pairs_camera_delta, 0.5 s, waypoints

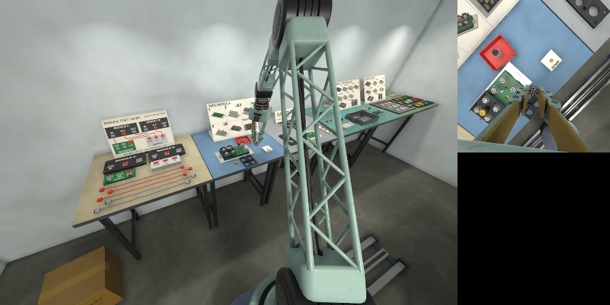R 193 -85 1104, 0 78 62, 85 32 -41, 24. Camera 1594, 0 -79 -62

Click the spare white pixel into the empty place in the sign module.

position x=-92 y=+4 z=+1 rotation rx=-0.4 ry=-31.6 rz=-24.9 grip=-24
